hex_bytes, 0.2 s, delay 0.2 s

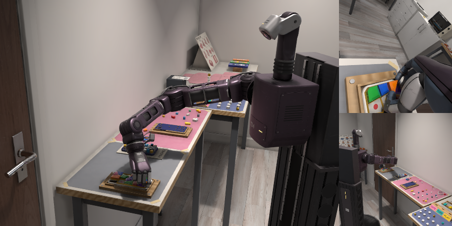R -69 653 1073, 0 100 0, 42 0 -91, 14, tips 14 20 90, 14 57 92, 6 36 60, -8 34 54, -18 33 48. Base. Camera 1500, 1 34 94, 100 -3 0

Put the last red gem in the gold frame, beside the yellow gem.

8087FD794800800800C9B80080080080080080080080080D8008008007FD80080E800800800
